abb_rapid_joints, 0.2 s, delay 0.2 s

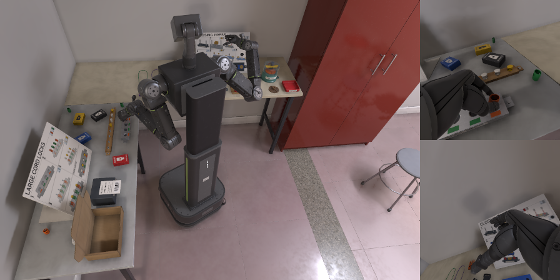R joints -29 34 72 128 91 -64 55, 346 -461 366, 66 68 -32, 72 -70 1, 81, tips 13 -10 103, 18 89 104, 3 90 105, -11 90 102, -24 88 86. L joints -27 -8 11 135 -15 -68 66, 352 285 45, 40 -24 -88, -36 -93 9, 4, tips 13 -26 104, 14 -48 106, 6 -36 57, -9 -35 51, -18 -33 47. Torso joints 794. Base. Camera -923 597 1309, 50 -40 -77, -56 -82 6
T_ROB_R: MoveAbsJ [-29.3,34.3,71.7,127.6,90.5,-64.0,54.6], vmax, fine, tool0;
T_ROB_R: g_MoveTo 80.6;
T_ROB_R: Set_thumb [12.5,-10.4,103.3];
T_ROB_R: Set_index [17.8,89.0,104.3];
T_ROB_R: Set_middle [3.3,89.6,105.3];
T_ROB_R: Set_ring [-10.6,89.9,102.2];
T_ROB_R: Set_little [-23.6,87.8,85.8];
T_ROB_L: MoveAbsJ [-27.2,-7.7,11.2,134.5,-15.4,-68.1,65.8], vmax, fine, tool0;
T_ROB_L: g_MoveTo 3.8;
T_ROB_L: Set_thumb [12.8,-25.6,104.5];
T_ROB_L: Set_index [13.8,-47.6,105.7];
T_ROB_L: Set_middle [5.6,-36.4,57.4];
T_ROB_L: Set_ring [-8.5,-34.7,50.7];
T_ROB_L: Set_little [-18.0,-33.0,46.6];
Set_torso [794.0];
Set_base [0.0,0.0,0.0];

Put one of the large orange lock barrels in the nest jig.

T_ROB_R: MoveAbsJ [-29.4,34.1,71.6,127.6,90.5,-63.9,54.5], vmax, fine, tool0;
T_ROB_L: MoveAbsJ [-30.6,-6.2,11.0,134.8,-13.7,-62.0,70.4], vmax, fine, tool0;
T_ROB_L: g_MoveTo 0.0;
T_ROB_L: Set_thumb [13.8,-30.6,103.5];
T_ROB_L: Set_index [14.1,-43.6,104.3];
T_ROB_L: Set_middle [5.5,-36.4,57.7];
T_ROB_L: Set_ring [-8.6,-34.8,50.4];
T_ROB_L: Set_little [-18.0,-34.0,45.6];
